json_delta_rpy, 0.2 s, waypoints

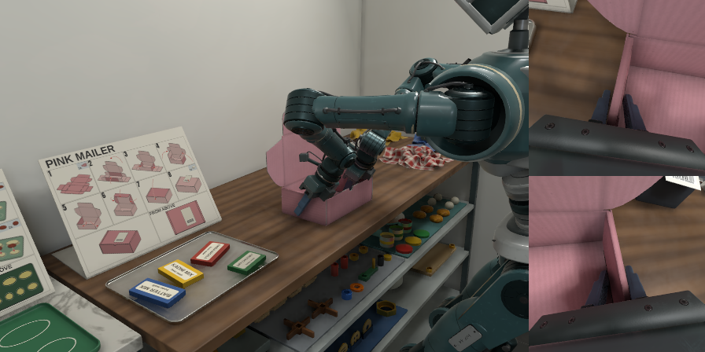R 501 -132 812, 52 -31 -80, -4 -94 34, 31. L 512 116 808, 52 17 -84, -1 -98 -21, 24. Base. Camera -241 1124 1340, 63 -71 -32, -76 -65 -4

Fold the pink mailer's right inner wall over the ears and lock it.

{"right": {"position": {"x": -0.5, "y": -1.7, "z": -23.0}, "rotation": {"roll": -0.9, "pitch": 0.1, "yaw": -0.4}, "grip": 0.25}, "left": {"position": {"x": -1.4, "y": -0.3, "z": -9.2}, "rotation": {"roll": 0.4, "pitch": -0.7, "yaw": 0.1}}, "base": {"forward": 0.0, "left": 0.1, "turn_left": 0.0}}
